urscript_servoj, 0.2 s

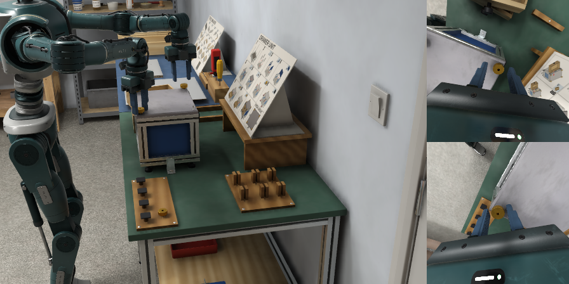R joints 103 67 -108 122 91 -82 -79, 375 -275 1055, 0 0 -100, 73 69 0, 37. L joints 84 -3 -75 53 75 -99 154, 549 -36 1082, 1 1 -100, 98 18 1, 44. Torso joints 504. Base. Camera 318 -1897 1641, 17 90 -41, 98 -19 -2
servoj([1.7973, 1.1643, -1.8869, 2.1347, 1.5928, -1.4338, -1.3738]) # right
rq_move(170) # right
servoj([1.4610, -0.0550, -1.3011, 0.9213, 1.3051, -1.7211, 2.6924]) # left
rq_move(152) # left
set_torso([0.504])
set_base([0.000, 0.000, 0.0000])

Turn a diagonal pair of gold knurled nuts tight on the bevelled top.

servoj([1.7924, 1.1594, -1.8830, 2.1308, 1.5910, -1.4357, -1.9131]) # right
servoj([1.4338, -0.1084, -1.3110, 0.8210, 1.2822, -1.6782, 2.7091]) # left
set_base([0.000, 0.000, 0.0002])
